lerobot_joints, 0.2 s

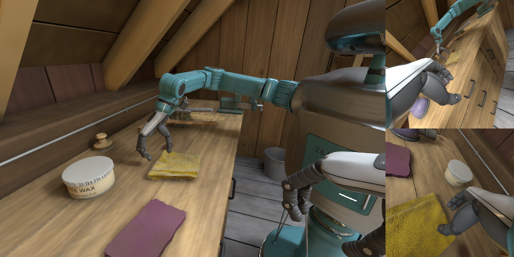R joints 122 57 -102 94 84 -67 49, 613 -304 905, -16 15 -98, 98 -12 -17, 53, tips 15 13 124, 21 80 125, 4 82 125. L joints 123 51 -90 99 128 -62 -35, 526 132 1011, 3 -18 -98, -17 97 -18, 42, tips 15 -18 125, 21 -75 125, 4 -75 125. Torso joints 163. Camera 737 193 1205, -41 -82 -39, -89 45 -1
{"right_j1.pos": 121.5, "right_j2.pos": 56.9, "right_j3.pos": -102.2, "right_j4.pos": 94.1, "right_j5.pos": 84.0, "right_j6.pos": -66.8, "right_j7.pos": 49.2, "right_grip.pos": 55, "right_thumb_x.pos": 15.4, "right_thumb_y.pos": 12.9, "right_thumb_z.pos": 124.3, "right_index_x.pos": 21.1, "right_index_y.pos": 80.3, "right_index_z.pos": 125.4, "right_middle_x.pos": 4.4, "right_middle_y.pos": 81.7, "right_middle_z.pos": 125.0, "left_j1.pos": 122.5, "left_j2.pos": 51.0, "left_j3.pos": -89.6, "left_j4.pos": 98.6, "left_j5.pos": 128.5, "left_j6.pos": -61.5, "left_j7.pos": -35.0, "left_grip.pos": 43, "left_thumb_x.pos": 15.1, "left_thumb_y.pos": -18.1, "left_thumb_z.pos": 124.5, "left_index_x.pos": 21.3, "left_index_y.pos": -74.9, "left_index_z.pos": 125.3, "left_middle_x.pos": 3.8, "left_middle_y.pos": -74.8, "left_middle_z.pos": 125.5, "t1.pos": 162.8}

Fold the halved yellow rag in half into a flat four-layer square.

{"right_j1.pos": 125.3, "right_j2.pos": 56.6, "right_j3.pos": -102.2, "right_j4.pos": 97.2, "right_j5.pos": 76.8, "right_j6.pos": -71.5, "right_j7.pos": 59.5, "right_grip.pos": 55, "right_thumb_x.pos": 15.5, "right_thumb_y.pos": 12.5, "right_thumb_z.pos": 124.5, "right_index_x.pos": 21.1, "right_index_y.pos": 80.9, "right_index_z.pos": 125.1, "right_middle_x.pos": 3.9, "right_middle_y.pos": 80.6, "right_middle_z.pos": 125.0, "left_j1.pos": 122.5, "left_j2.pos": 50.9, "left_j3.pos": -89.6, "left_j4.pos": 98.6, "left_j5.pos": 128.4, "left_j6.pos": -61.5, "left_j7.pos": -34.9, "left_grip.pos": 43, "left_thumb_x.pos": 15.0, "left_thumb_y.pos": -18.5, "left_thumb_z.pos": 124.5, "left_index_x.pos": 21.4, "left_index_y.pos": -75.0, "left_index_z.pos": 125.2, "left_middle_x.pos": 3.8, "left_middle_y.pos": -75.4, "left_middle_z.pos": 125.5, "t1.pos": 162.8}
